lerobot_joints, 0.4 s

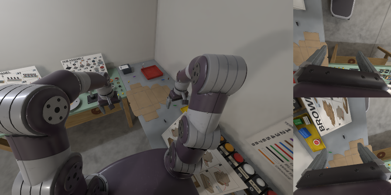R joints 24 13 1 122 0 44 -24, 352 -324 302, 0 0 -100, 0 100 0, 94. L joints -20 15 5 105 0 55 20, 408 59 334, 0 0 -100, 0 100 0, 94. Torso joints 832. Base. Camera 14 -28 845, 63 -19 -76, -29 -96 0
{"right_j1.pos": 24.2, "right_j2.pos": 12.7, "right_j3.pos": 1.3, "right_j4.pos": 121.7, "right_j5.pos": 0.0, "right_j6.pos": 44.4, "right_j7.pos": -24.1, "right_grip.pos": 100, "left_j1.pos": -19.9, "left_j2.pos": 15.4, "left_j3.pos": 4.8, "left_j4.pos": 105.1, "left_j5.pos": 0.0, "left_j6.pos": 54.8, "left_j7.pos": 19.9, "left_grip.pos": 100, "t1.pos": 831.9, "forward.pos": 0.0, "left.pos": 0.0, "turn_left.pos": 0.0}

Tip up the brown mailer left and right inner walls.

{"right_j1.pos": 24.0, "right_j2.pos": 12.7, "right_j3.pos": 1.3, "right_j4.pos": 121.6, "right_j5.pos": -0.1, "right_j6.pos": 44.5, "right_j7.pos": -24.0, "right_grip.pos": 100, "left_j1.pos": -19.8, "left_j2.pos": 15.4, "left_j3.pos": 4.8, "left_j4.pos": 105.0, "left_j5.pos": 0.0, "left_j6.pos": 54.9, "left_j7.pos": 19.8, "left_grip.pos": 100, "t1.pos": 831.9, "forward.pos": 23.4, "left.pos": 48.0, "turn_left.pos": -6.6}
